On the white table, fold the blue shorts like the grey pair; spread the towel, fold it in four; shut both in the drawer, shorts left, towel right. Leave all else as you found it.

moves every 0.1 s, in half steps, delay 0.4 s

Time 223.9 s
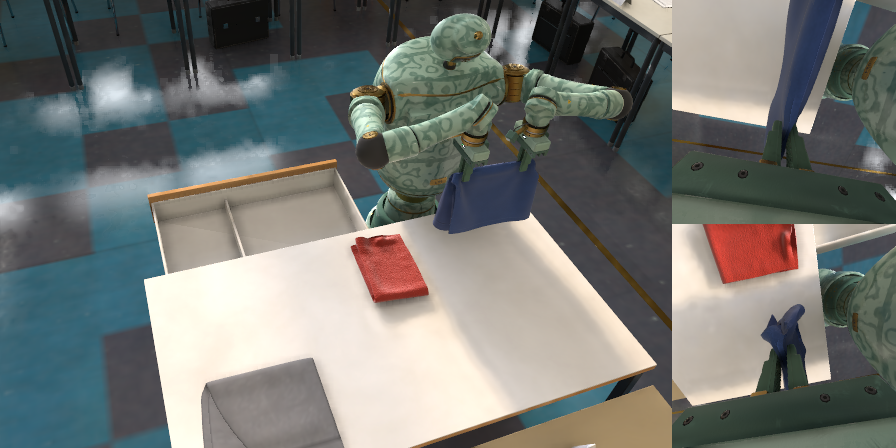C544 R604767571499600501467499594010e538726548 L648766585499600501467499595008e712728615

hold
hold
hold
hold
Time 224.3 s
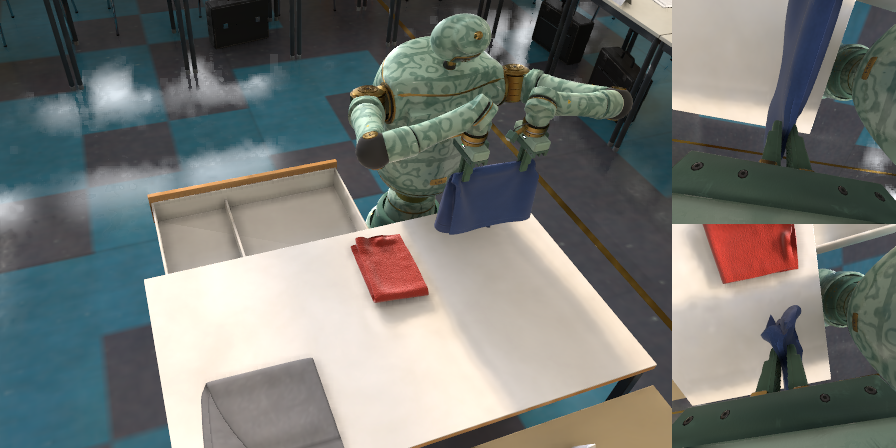C544 R604767571499600501467499594010e538726548 L648766585499600501467499595008e712728615

hold
hold
hold
hold
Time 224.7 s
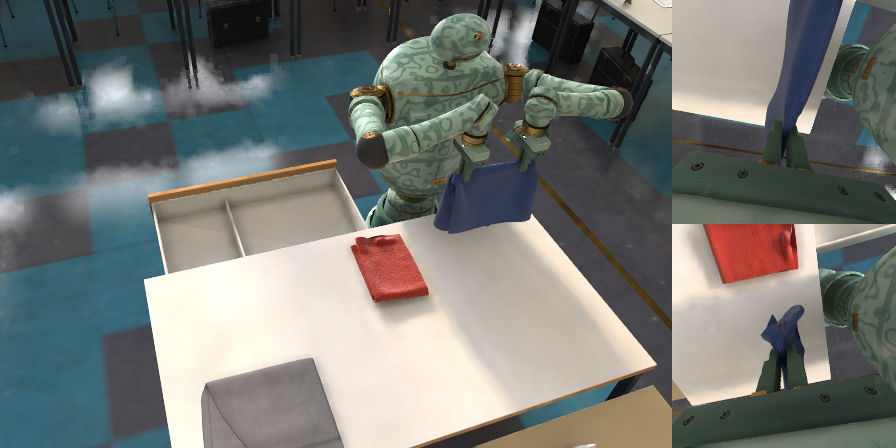C544 R604767571499600501467499594010e538726548 L648766585499600501467499595008e712728615

hold
hold
hold
hold
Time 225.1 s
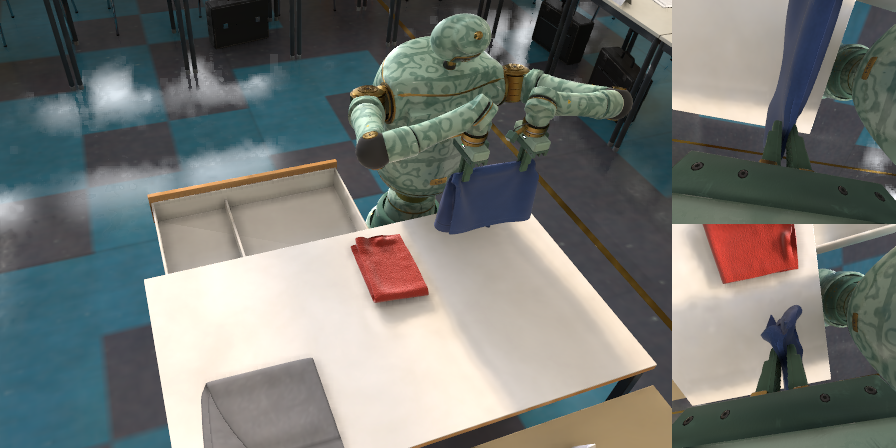C544 R604767571499600501467499594010e538726548 L648766585499600501467499595008e712728615

hold
hold
hold
hold
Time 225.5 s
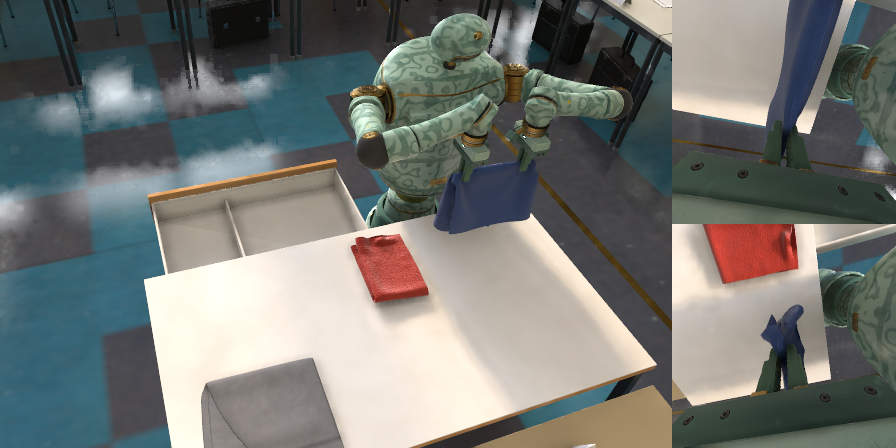C544 R604767571499600501467499594010e538726548 L648766585499600501467499595008e712728615

B495500500
B486499500
B475499500
B464498500
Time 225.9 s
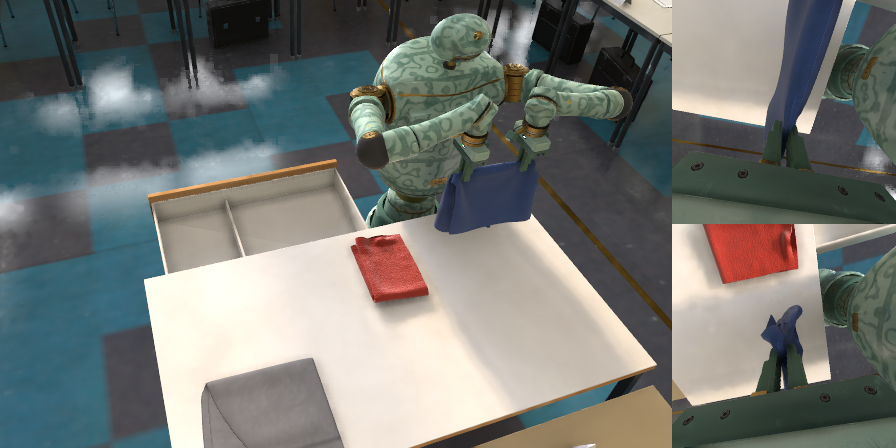C544 R604767571499600501467499594010e538726548 L648766585499600501467499595008e712728615

B455498500
B447497500
B440497499
B435497499
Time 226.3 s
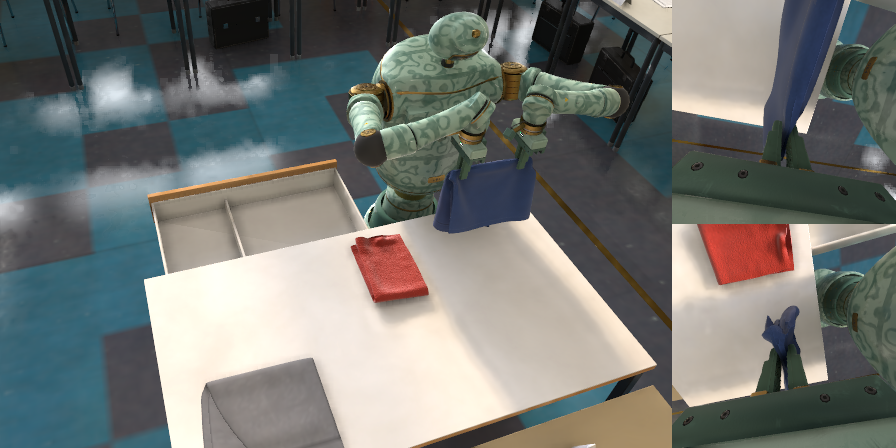C544 R603767576499600502467498594010e536726553 L646767590499600501467499594008e710728620

B431497500
B430496500
B432496499
B435497499
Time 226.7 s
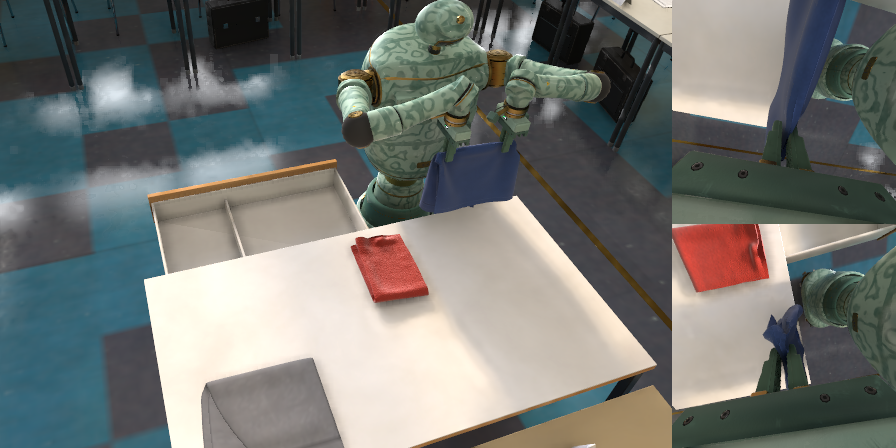C544 R594767596499600501467498594010e528726573 L638766610499600501467499595008e702728640

B439497500
B445497500
B454498500
B464498500
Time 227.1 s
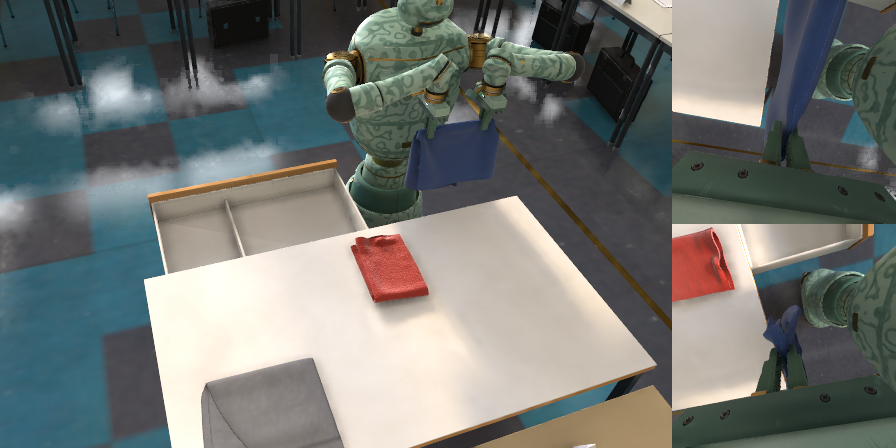C544 R583767623499600501467499595010e517726600 L627766637499600501468499595008e691728667

B474499500
B485499500
B494499500
B499495500
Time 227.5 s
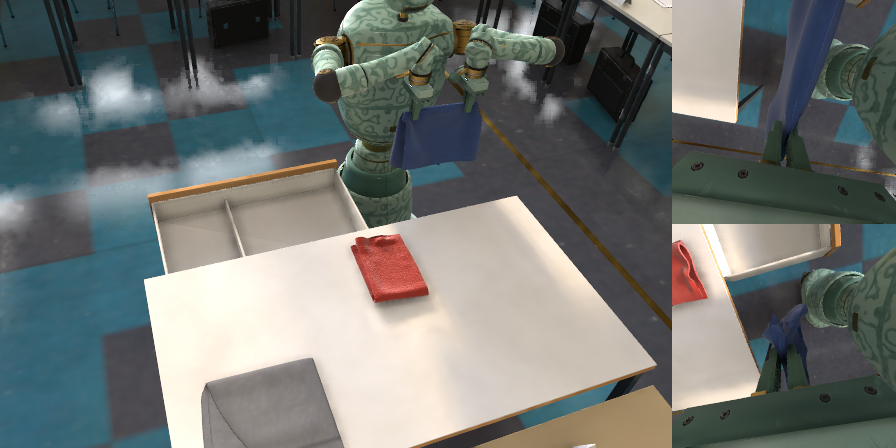C544 R574767645500600501467499595010e508726621 L618766659500600500468500595008e683728688

B500488500
B499481500
R494496500498500499500 B498474500
B498468500
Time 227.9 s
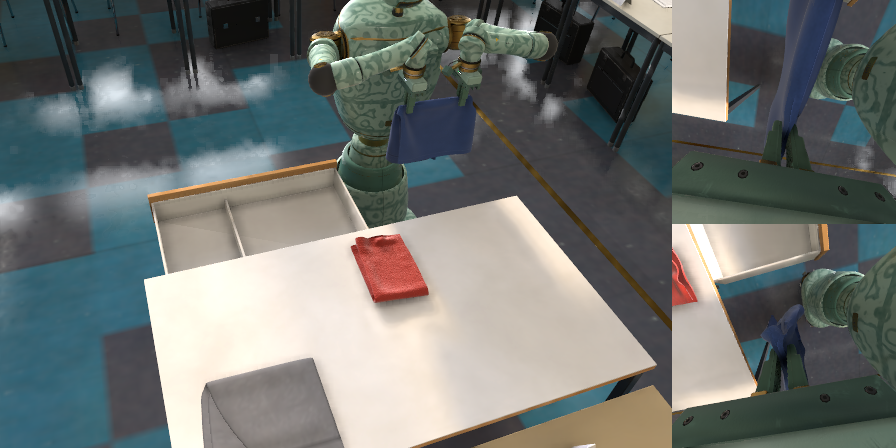C544 R572767652499600501467499595010e505726628 L616766665499600500468499595008e680728695

B497463500
R498500499 B497457500
B496452500
B496447500
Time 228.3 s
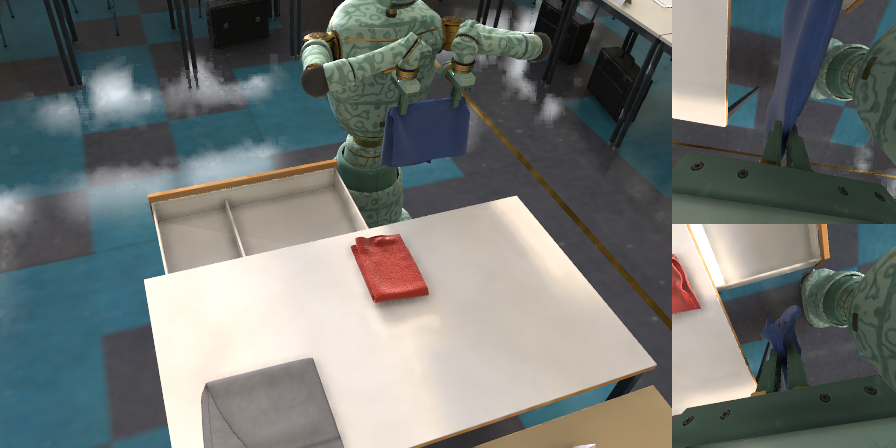C544 R565767650499600501468499595010e498726626 L609766663499600501468499595008e672728693

B495444500
B495441501
B495439500
R497498501 B495437500
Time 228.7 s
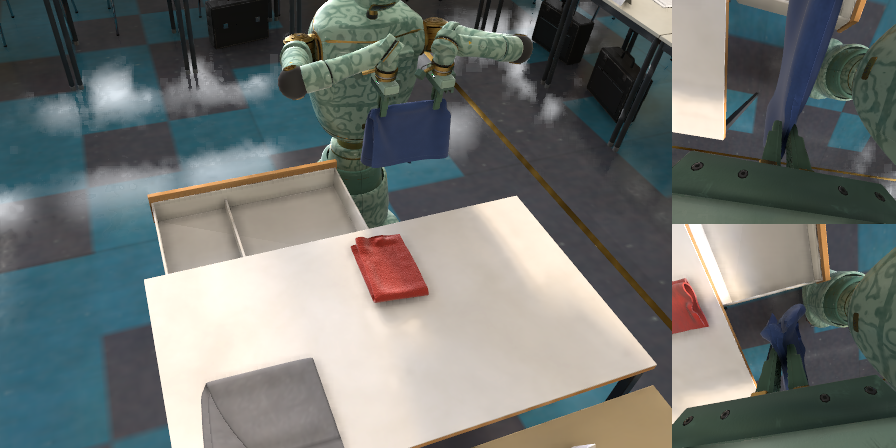C544 R548767645499600501468499595010e481726622 L592766659499600501468499595008e655728689

B495436500
B495436500
B495438500
B495440501
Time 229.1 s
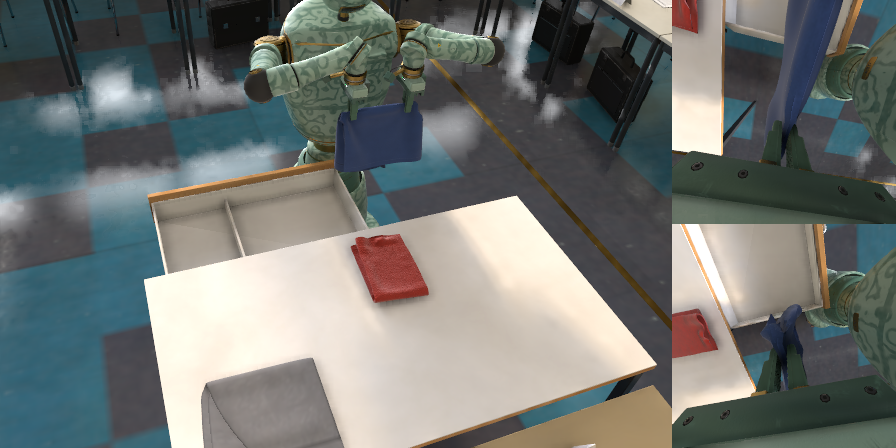C544 R524767639499600501467499595010e458726616 L568766653499600501468499595008e632728683

B495442501
B495445500
B496449500
B496454500
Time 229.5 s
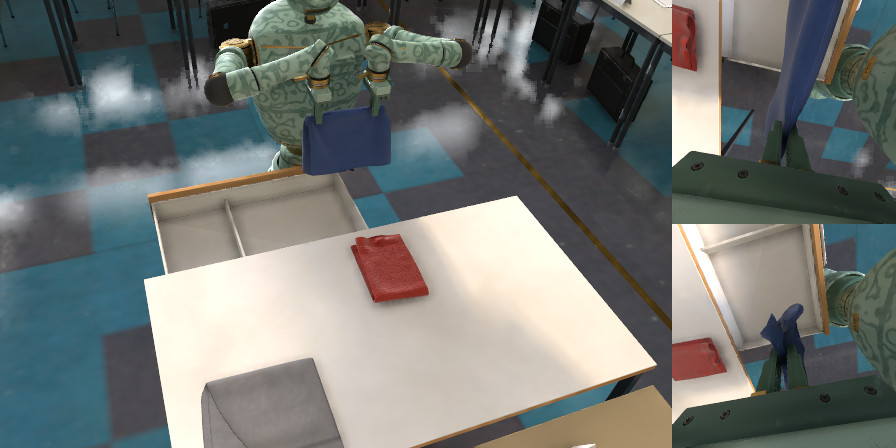C544 R498767633500600501467499595010e432726609 L542766646500600501468499595008e606728676

B497459500
B497464500
B497470500
B498477500
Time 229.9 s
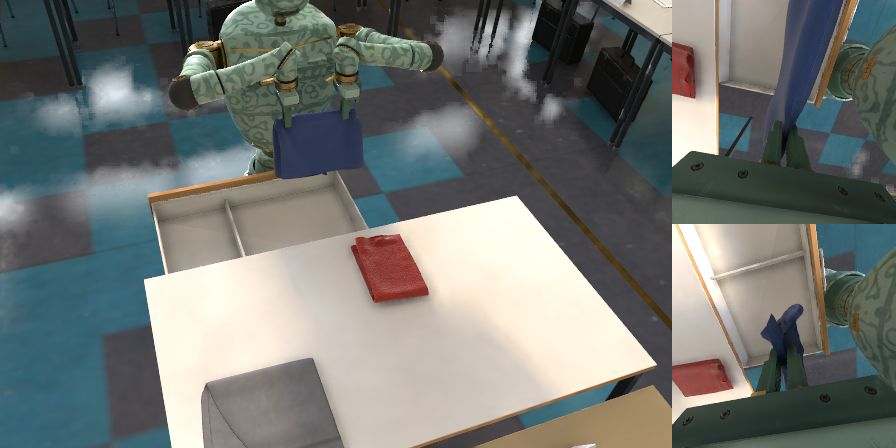C544 R475767627500600501467499594010e409726603 L519766641500600501467499595008e583728671

B499484500
B499490500
hold
hold
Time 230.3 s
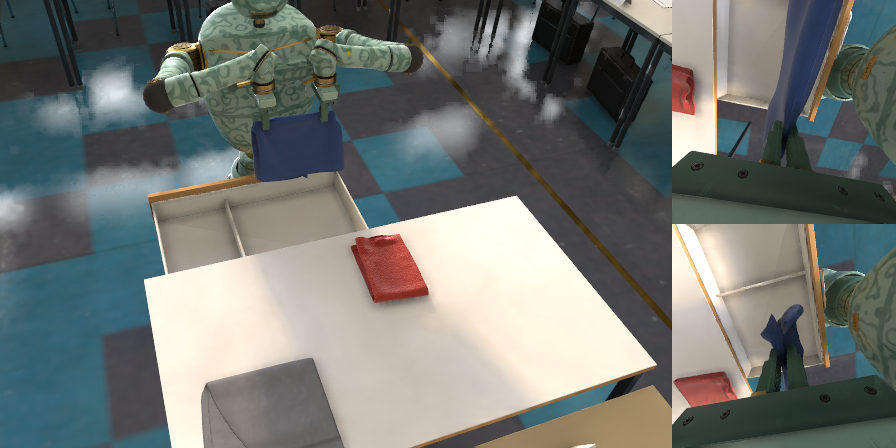C544 R460767623500600501467499594010e394726600 L504766637500600501467499595008e568728667

hold
hold
hold
hold
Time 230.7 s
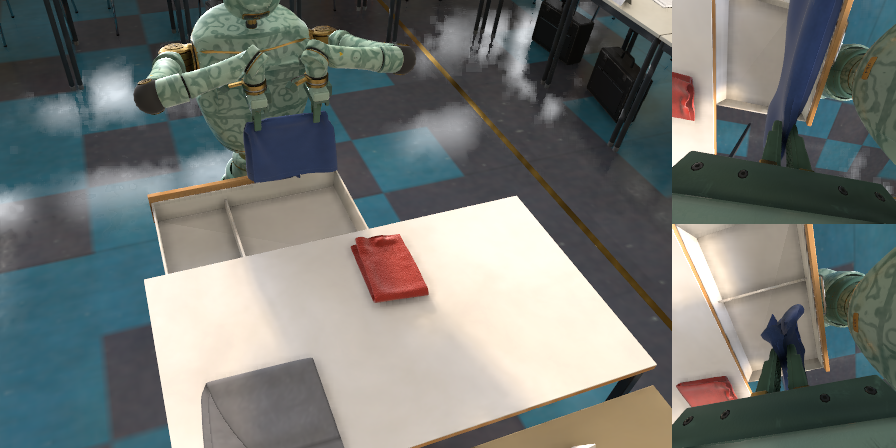C544 R456767622500600501467499594010e389726598 L500766636500600501467499595008e564728666

hold
hold
hold
hold
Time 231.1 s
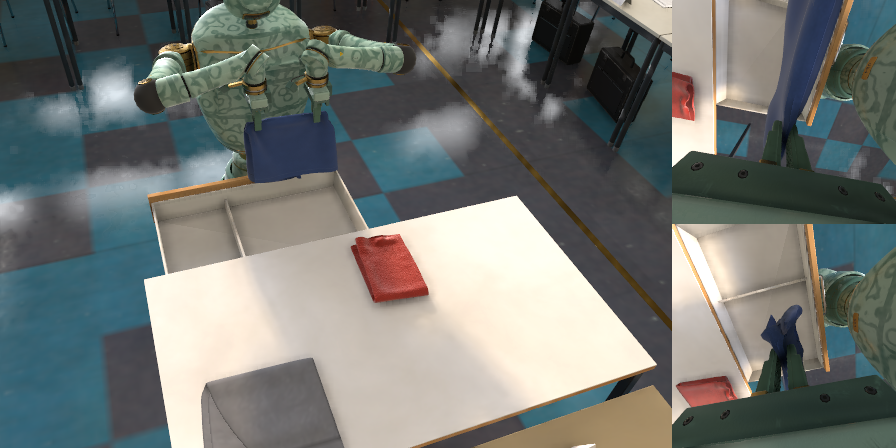C544 R456767622500600501467499595010e389726598 L500766636499600501467499595008e564728666

hold
hold
hold
hold
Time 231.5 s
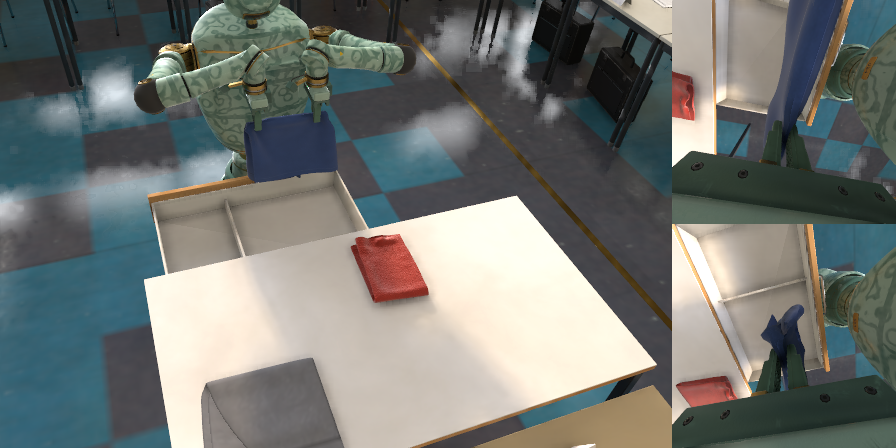C544 R456767622499600501467499594010e390726598 L500766636499600501467499595008e564728666

hold
hold
hold
hold
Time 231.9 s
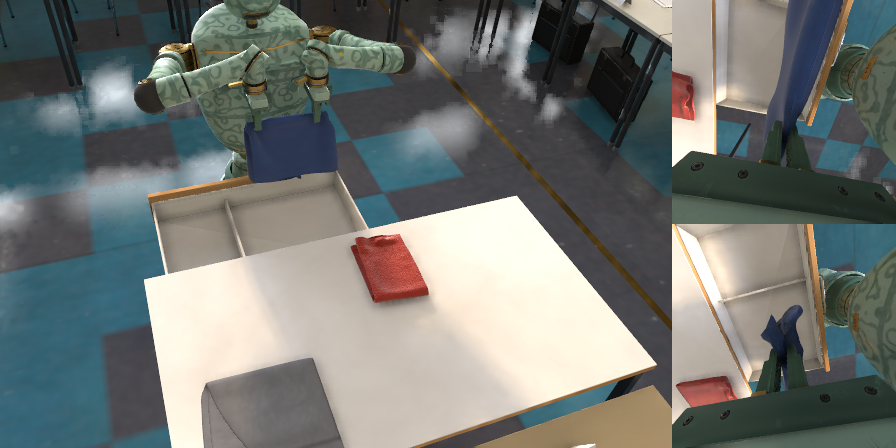C544 R456767622500600501467499594010e390726598 L500766636499600501467499595008e564728666

hold
R499506504 L499506504
R498514506 L496514505
R497524508 L495524507
R495532509 L495532509
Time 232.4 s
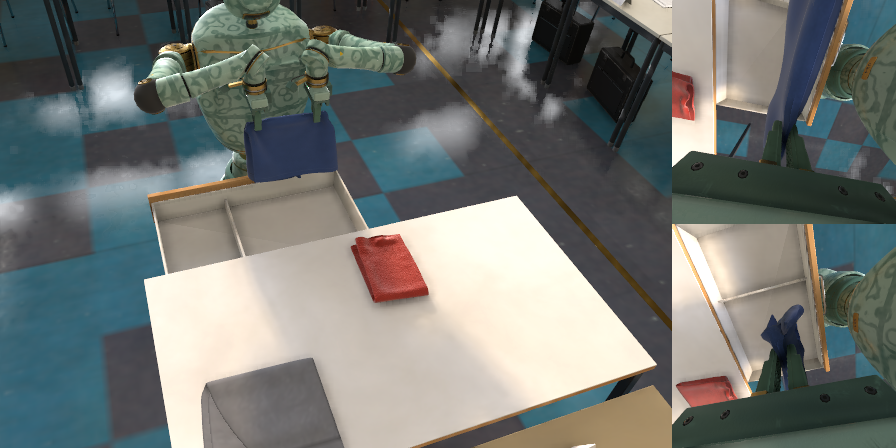C544 R456767622500600501467499594010e390726598 L500766636499600501467499595008e564728666

R494540511 L493540513
R495544513 L493544514
R495546515499500497500 L493546514498500499500
R495546515 L493546514
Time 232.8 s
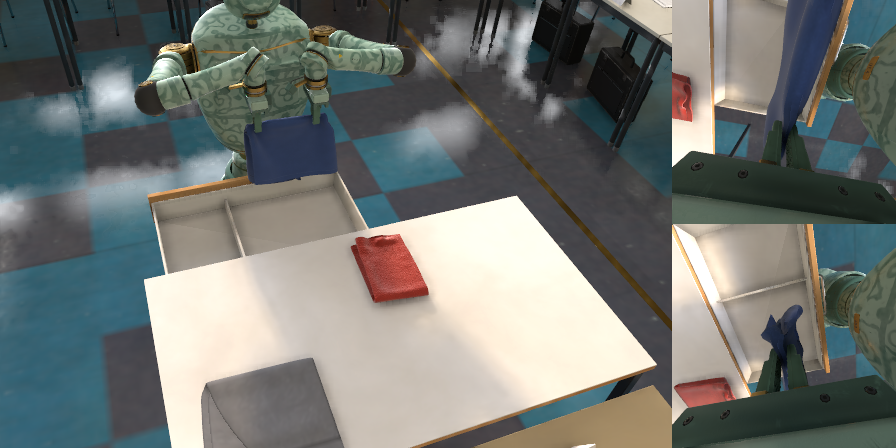C544 R456770623499600501467499595010e390728598 L499769636500600501467499595008e564730665

R492546516 L492544516
R494544517 L491544518e501540498
R493544519 L493546521e502544501
R493546521 L493546521
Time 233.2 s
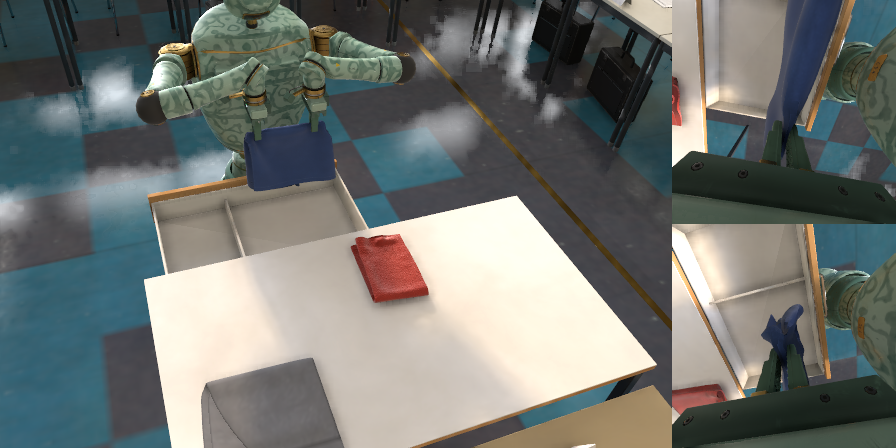C544 R455779625500600500467500594010e390735597 L498779639500600500467500595008e564737665

R493546521 L495544521
R493546519 L493546521
R494546517 L494546517
R495546513 L495546513
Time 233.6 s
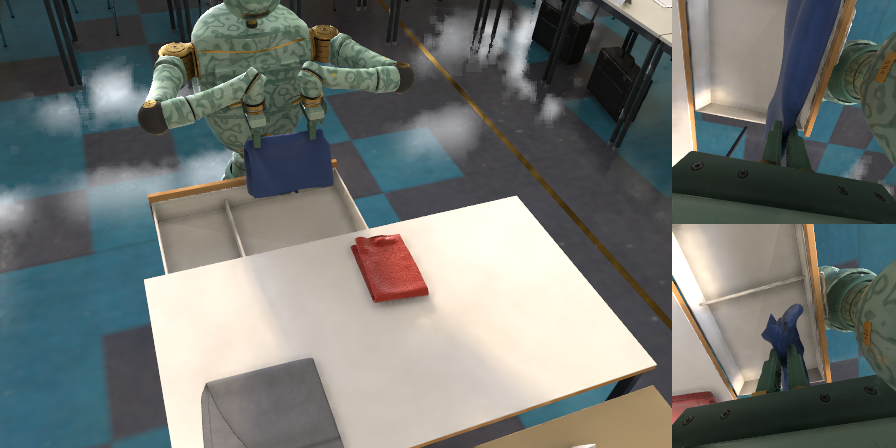C544 R453789629500600500467500594010e390743596 L496789642500600500467500594008e564745664

R497546508 L499546510
R499548504 L500548506
R499550502500502500500 L499550502e498550512
R499550502 L500550500e495552513
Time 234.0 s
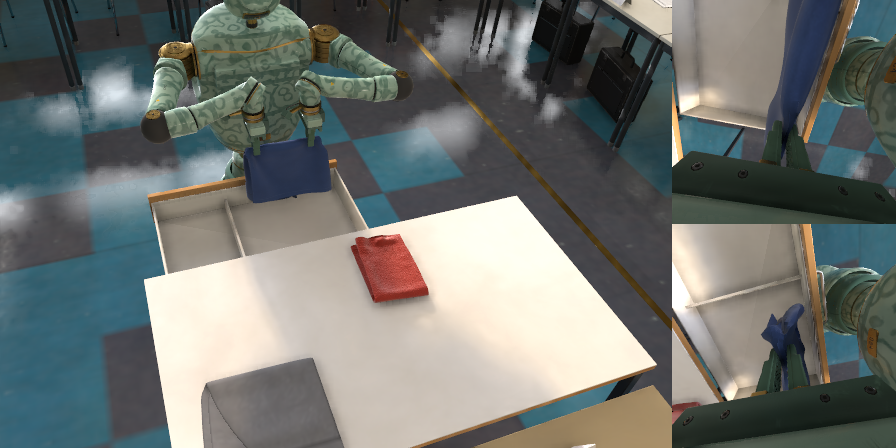C544 R452799633500600500467500594010e390751597 L495799646500600500467500594008e564752665

R498550499 L500550500
R500548500 L499548502
R501546498e490548516 L499546502
R501542496498502499500 L501542496
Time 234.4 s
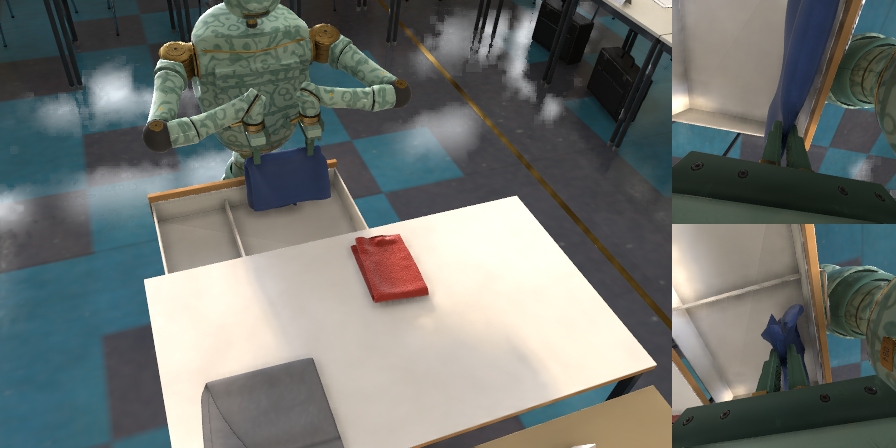C544 R452810634500600500468500595010e389760598 L495809647500600500467500594008e564762667

R503540484500506500500 L505538485
R510536472500508500500 L507536473
R513534464500508500500 L511534463
R514534460498508499500 L514534460
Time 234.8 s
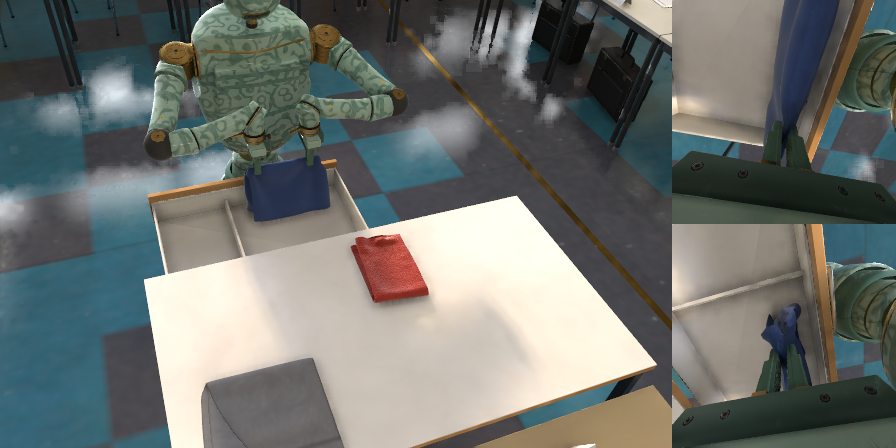C544 R452820633500600500468500595010e388770601 L495820647500600500467500594008e563771670

R513532462498506499500 L513532462
R513530464497504497500 L513532464496502501500
R513530464497504497500 L513530462
R513530462496504499500 L513530462496500499500
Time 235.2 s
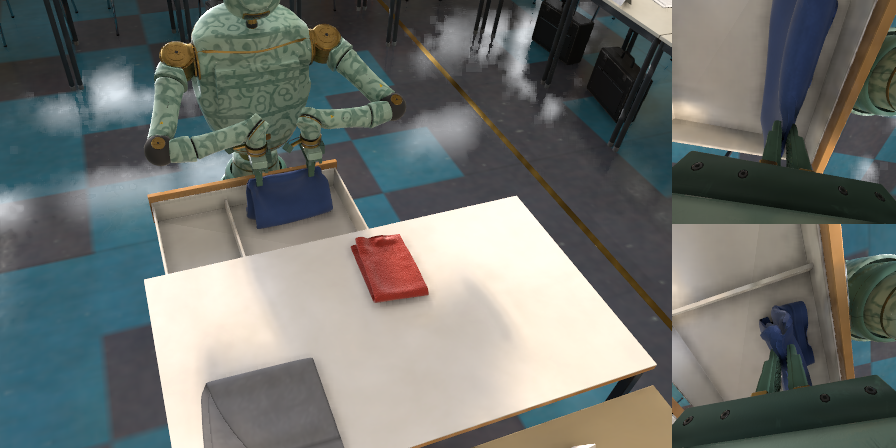C544 R454829628500600500472499596010e386776603 L497828642500600500467500594008e562776672

R513530462496504499500 L511528462496500499500e487524502
R513530462496504499500 L511530462496500499500e486524504
R513530462496504499500 L513530462496500499500
R514528460496504499500 L513528462494500498500
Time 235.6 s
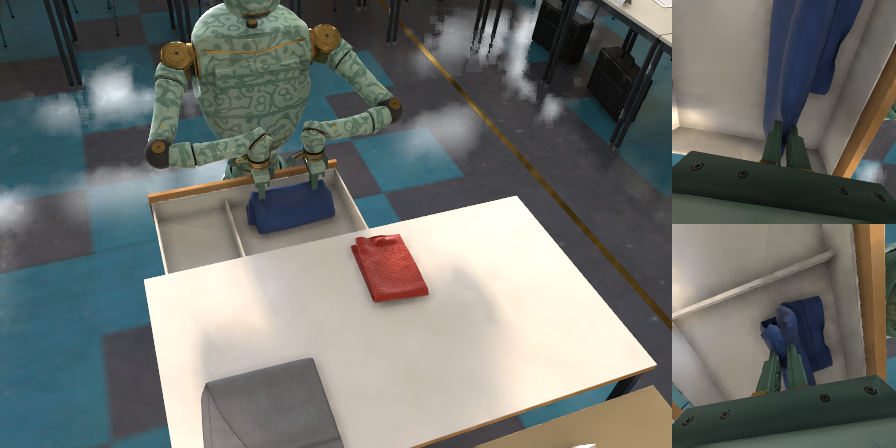C544 R456836620500600499476501597010e385780605 L500835634500600499468501595008e560780674

R513528462497504497500 L513528462
R513526462497504497500 L512528460496500501500
R511528462496504499500 L512528460496500501500
R514528460494504498500 L514528460494500498500
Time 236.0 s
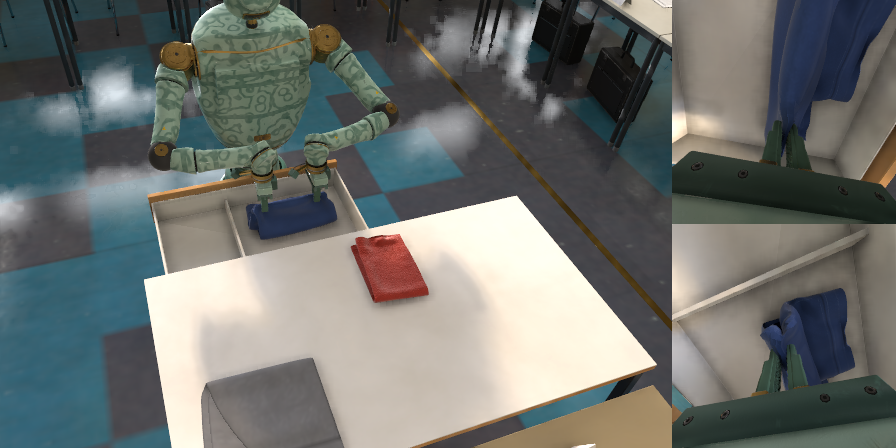C544 R459842612500600497479503598010e387784607 L502842626501600498468503595008e557785674

R514528460495506496495 L514526460494500498500
R514526460495506496500 L512526460494500498500
R514526460496506499500 L512526460494500498500
R514526460496504499500 L512526460494500498500
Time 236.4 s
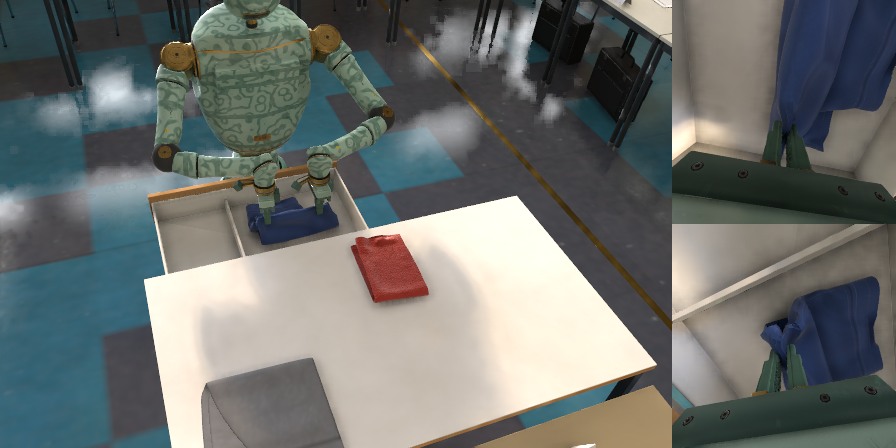C544 R462849604501600495481505598010e389786609 L505848618501600495468505594008e554787672

R514526460494504498500 L515526458494500500500
R514524460495504496500 L515524458494500500500
R513520462495504496500 L511520462494500498500
R512516466492502497500 L510516465494500498500
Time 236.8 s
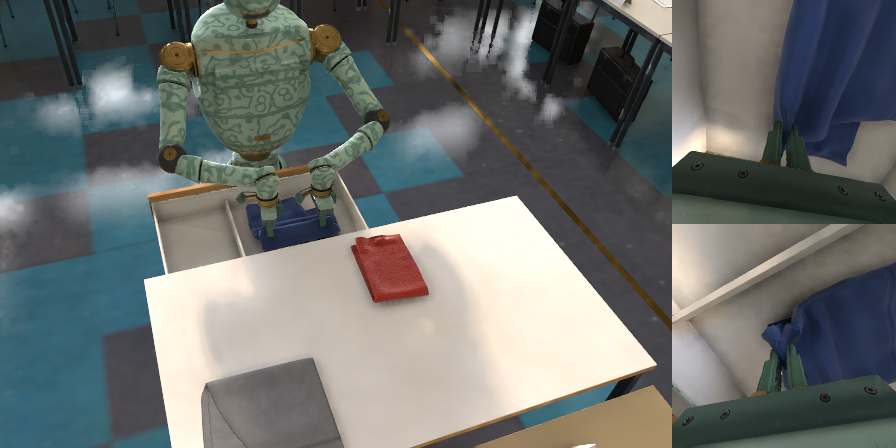C544 R465855595502600493485508599009e393788610 L508854609503600493468508594008e550790670

R509512474 L507510473494500498500
R507508481496500499500 L507506481494500498500
L503502491
hold
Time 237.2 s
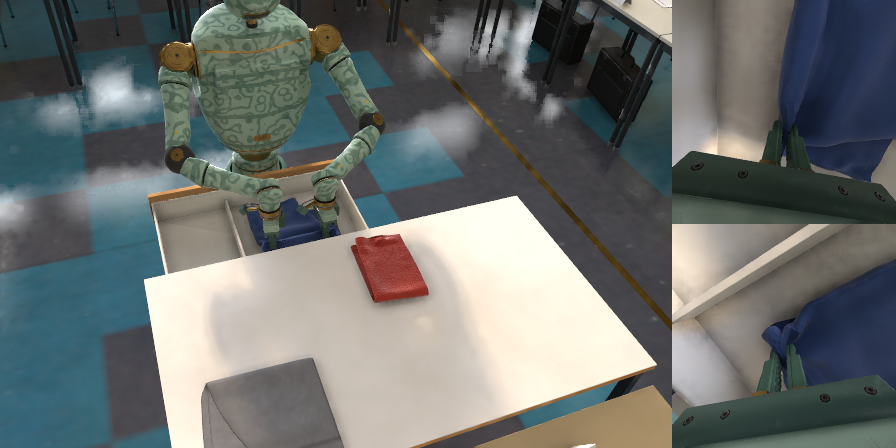C544 R468860587504599490488510599009e398789611 L511860601504599490468511594008e546791667

R500500500498500499500 L500500500
hold
R500502500498500499510 L500500500500500500509
R500502500500500500508
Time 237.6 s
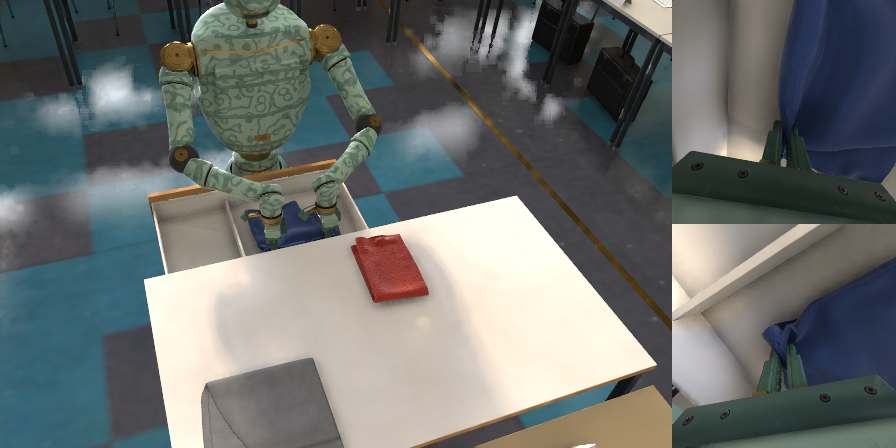C544 R469862583504599488488513598009e400790612 L512862597505599487468514594008e544791666

L500498500500500500497
hold
hold
R500500500498500499497 L500500500
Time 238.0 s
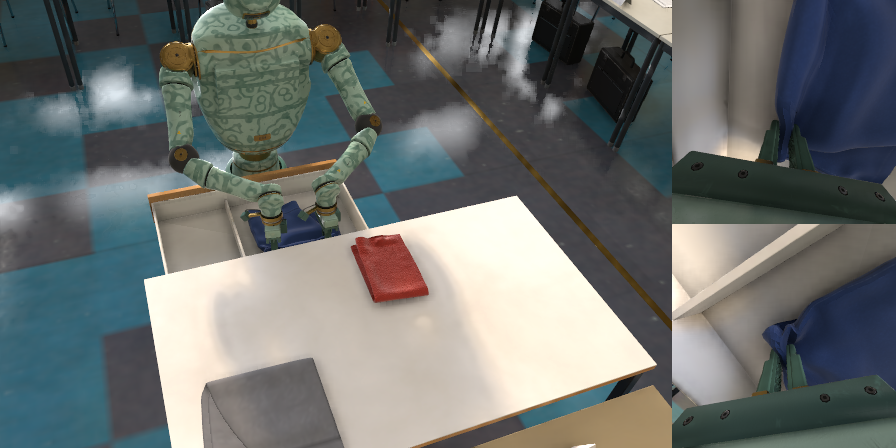C544 R469862583505599487488514598009e400790612 L512862597505599487468514594017e544791666

hold
hold
R500500500500500500515 L499500502500500500516
hold
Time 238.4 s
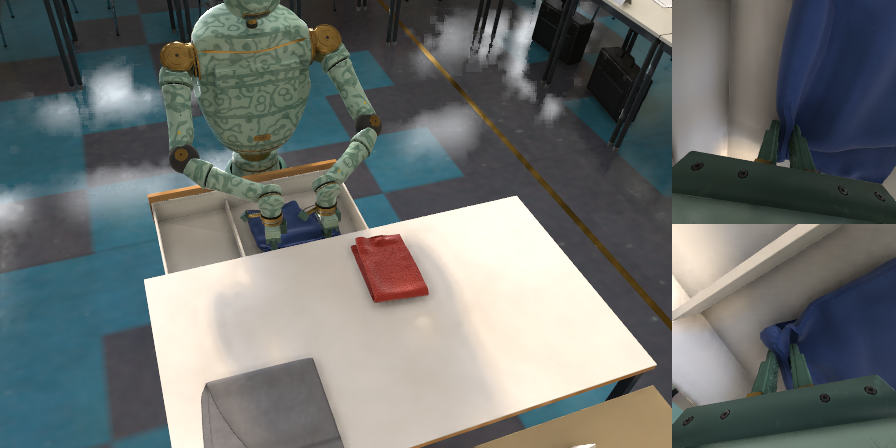C544 R469862583504599487488513598017e400790612 L512862596505599487468514594015e544791666

hold
R501498503 L500498500
hold
hold
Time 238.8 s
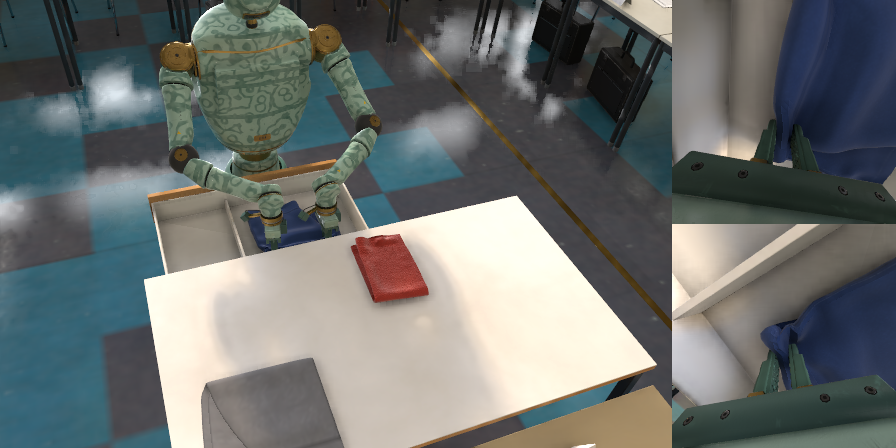C544 R469863583505599486488514598017e400790612 L512862596505599487468514594030e543791666

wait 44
R500498500500500500516 L500498500500500500515
R501492498 L500494500
R501484496500500500517 L501486498500500500507
R501470498500502500500 L501472498
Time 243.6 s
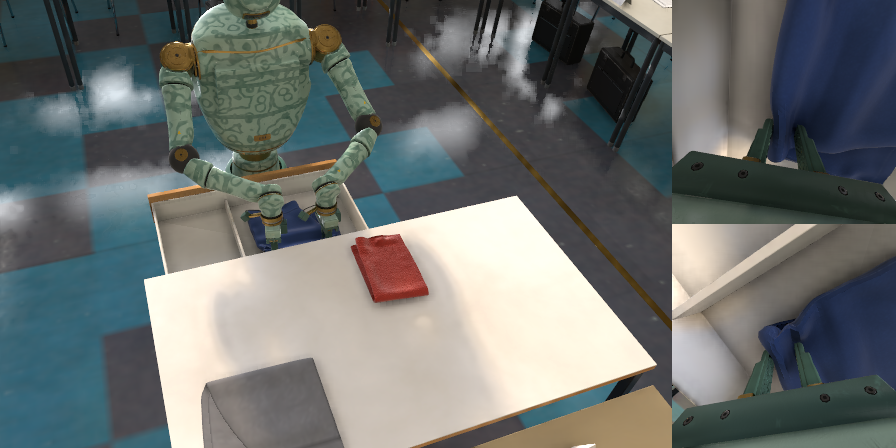C544 R469862583505599486488514598030e400790612 L512862596505599487468514594031e543791666

R500460500500504500508 L501460498500500500508
R500448500500506500500 L500448500
R498440499500506500500 L501440503
R495438502500506500500 L501438503498500499500
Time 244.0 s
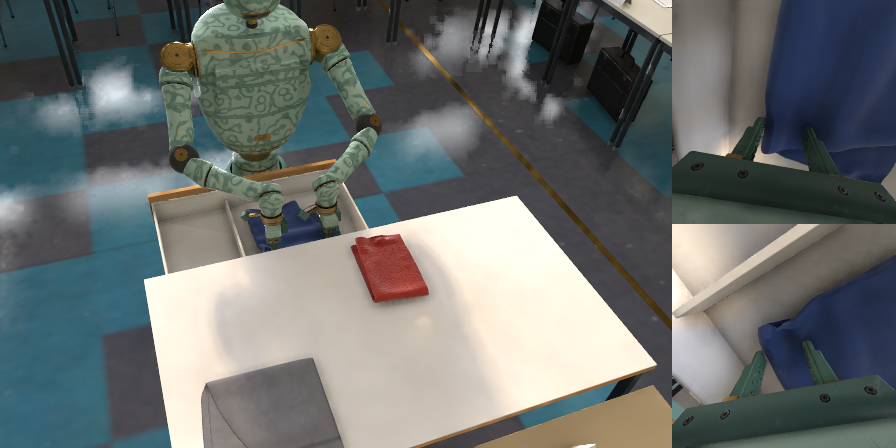C544 R470861582505599487488514598052e400789612 L512861596504599487468514594052e544791665

R490438503502506501500 L503438503
R484440503 L504440506
R480440503503504499500 L506440506500500500500
R472442507503506499500 L507442509498500499500
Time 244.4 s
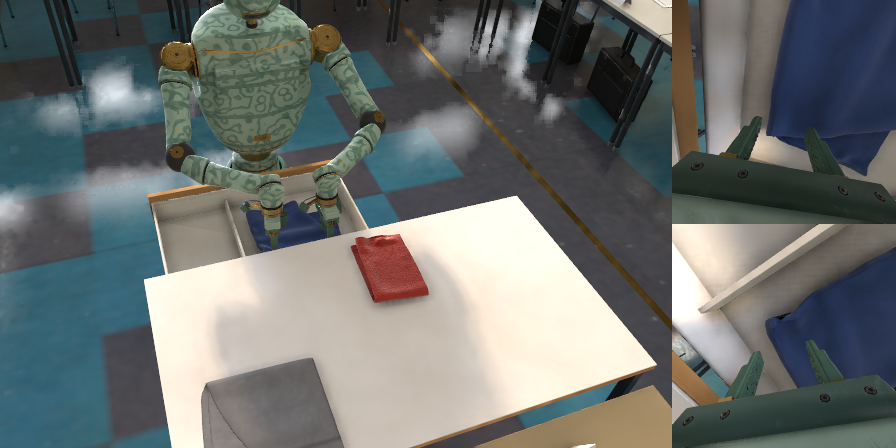C544 R470851582504599486491514599060e398785609 L513851596505599487468514594060e547787665

R466442507502506501500 L509442510
R464444506504506501500 L511446510
R463448508504506501500 L514446509500500500500
R463450508502506501500 L514450507
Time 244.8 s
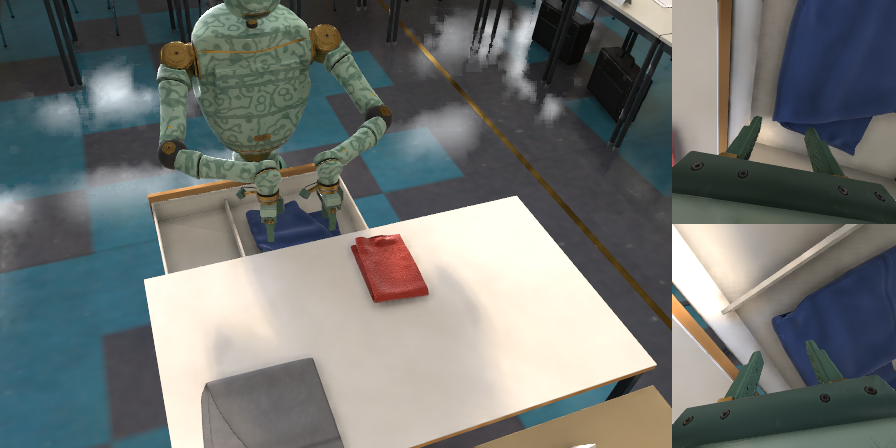C544 R467838583505599487495513599060e394780605 L514838597505599485468515593060e552782665

R463452510502506501500 L515452505498500499500
R463452508504506501500 L516454503
R461456508506506502500 L516458502
R461458510 L517460500
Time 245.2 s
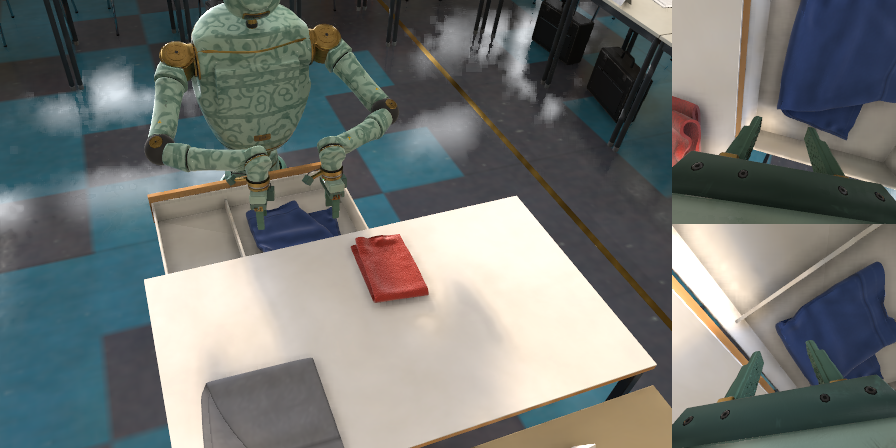C544 R459827584504599488500512599060e386774602 L516826599505599484468517593060e557776665

R460458511504506501500 L520460498
R457458513504506501500 L521460495499500497500
R456458512506506502500 L524460493498500499503
R453460513506506502500 L526462492498500499500
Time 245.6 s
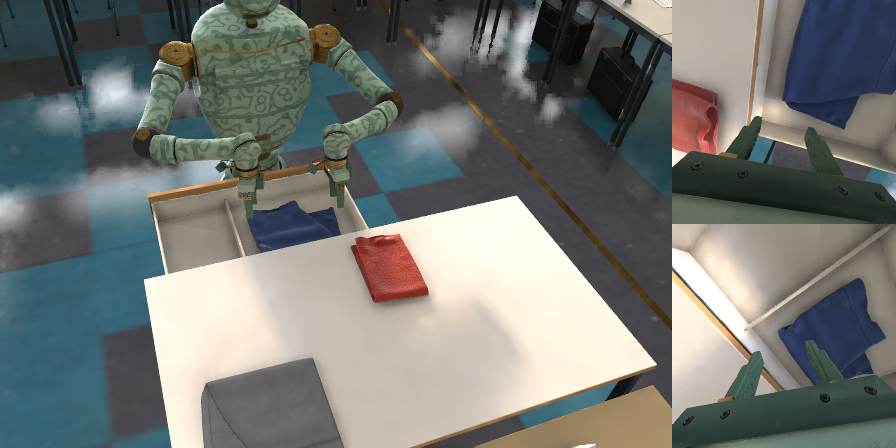C544 R452817586503599490504510599060e378767601 L519817599505598483468518593060e560770666

R452462515504506501500 L529464491
R452464515504506501500 L527466488
R450464516504506501500 L530466487
R447466518506506502500 L532468486498498499500
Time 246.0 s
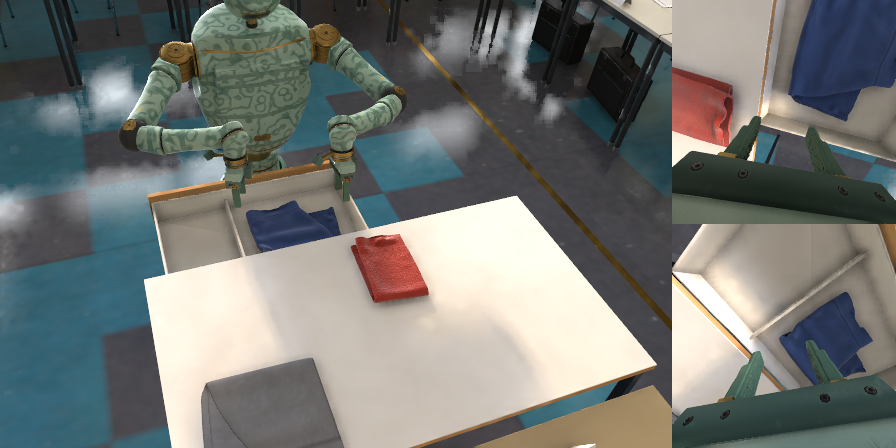C544 R443808588502600492508508599060e370760601 L524809598506598482468519593063e562766666

R445466517506506502500 L532470486
R445468517504506501500 L536470483498500499500
R443470516504506501500 L536472481
R447474518504506501500 L533476484
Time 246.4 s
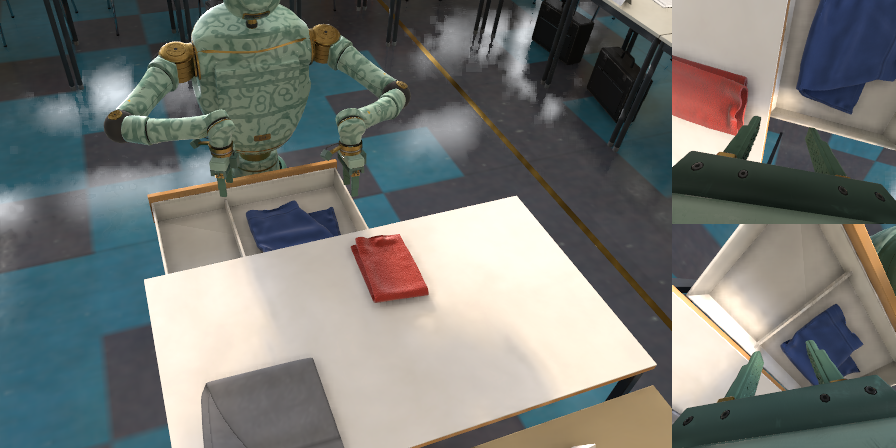C544 R433800591502600495512505599060e361754603 L530801596506598482468519593063e564761667

R454478516504504501500 L529482485499500497503
R464484513503504503500 L523486489
R474490508 L516490491
R486496504 L510494495
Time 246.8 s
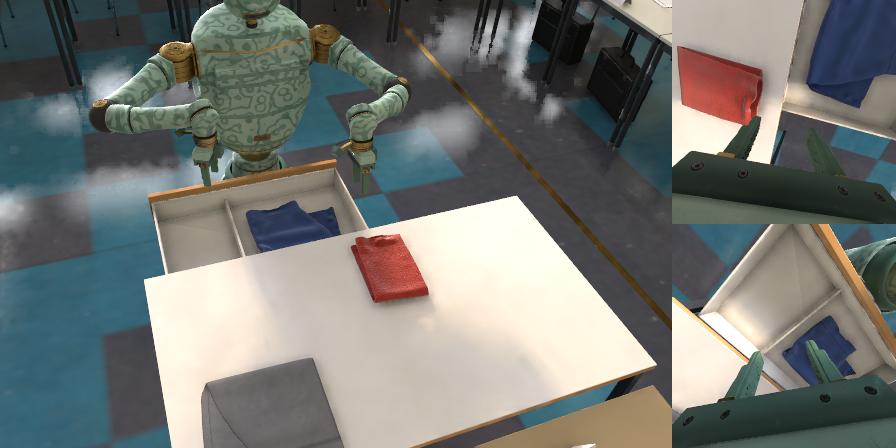C544 R421794595501600497516503599060e350749607 L537795592506598481468520593063e565758666

R495498502 L503498499
hold
hold
hold
